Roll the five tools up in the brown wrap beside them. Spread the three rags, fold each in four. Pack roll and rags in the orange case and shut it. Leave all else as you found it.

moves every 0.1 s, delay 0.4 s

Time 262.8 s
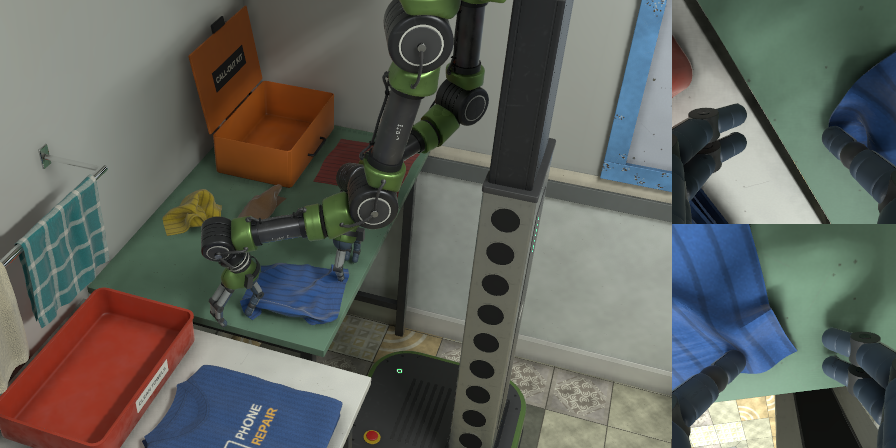C538 R512844659502600507534493594055t500463645i512535646m488536647e584760719 L446843613483598489580520557055t500537645i512465647m488465646e523759612

L491503500500498501500
L491503502
Rt500495501 L491503503500498501500
L491503504
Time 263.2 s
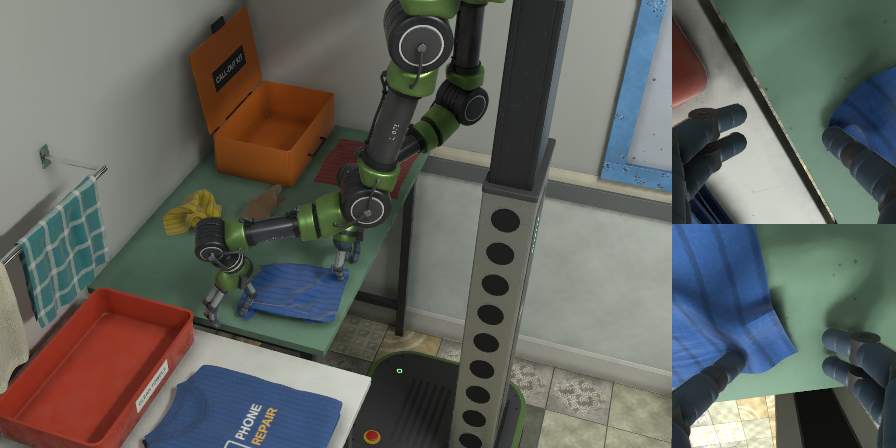C538 R512844659502600507534493594055t500463645i512535646m488536647e584760719 L443843612484598488579520558055t500537645i512465647m488465646e521758612

L492503505499498501500
L492503506499498501500
Rt500495502 L493503507
L494503508500498501500
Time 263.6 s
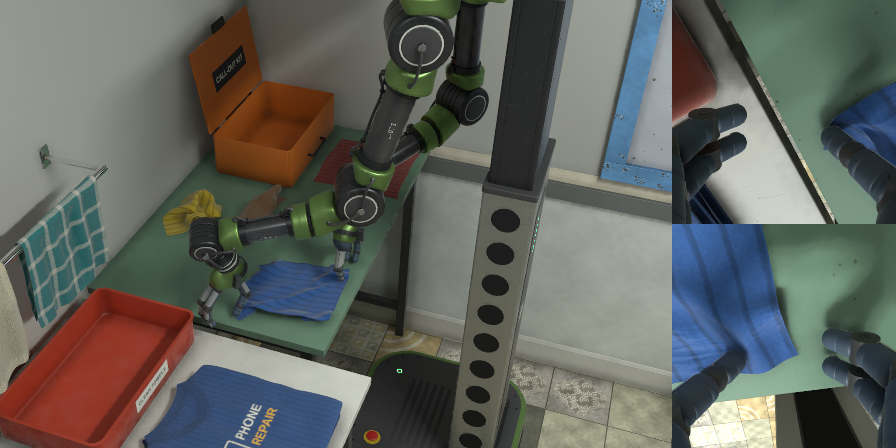C538 R512844659502600507534493594055t500463645i512535646m488536647e584760719 L440843613484598488578520560054t500536645i512465647m488465646e517757612

L496503508t500502501
L497503507t500503501
L498502506499499501500
Rt500494500 Lt500505500
